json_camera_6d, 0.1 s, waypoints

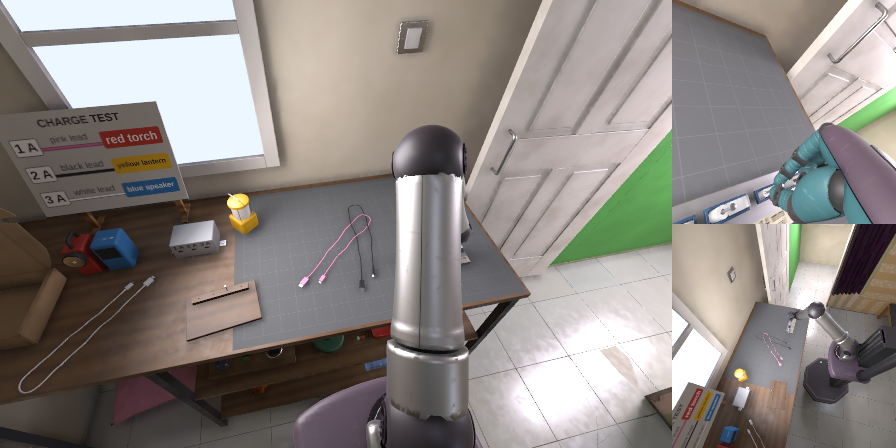R 339 63 948, 3 63 77, 57 -65 51, 0, tips 15 39 124, 16 54 125, 6 44 72, -10 41 64, -21 40 58. Base. Camera 809, 0 -68 -74
{"arm": {"position": [0.339, 0.063, 0.948], "rotation": [-0.823, -0.421, 0.381, 0.567, -0.650, 0.506], "gripper": 0.000, "thumb": [0.015, 0.039, 0.124], "index": [0.016, 0.054, 0.125], "middle": [0.006, 0.044, 0.072], "ring": [-0.010, 0.041, 0.064], "little": [-0.021, 0.040, 0.058]}, "base": [0.000, 0.000, 0.000]}

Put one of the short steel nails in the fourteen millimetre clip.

{"arm": {"position": [0.339, 0.068, 0.954], "rotation": [-0.823, -0.413, 0.389, 0.566, -0.650, 0.508], "gripper": 0.000, "thumb": [0.015, 0.040, 0.124], "index": [0.016, 0.053, 0.125], "middle": [0.006, 0.044, 0.072], "ring": [-0.010, 0.040, 0.065], "little": [-0.021, 0.040, 0.058]}, "base": [0.000, 0.000, 0.000]}
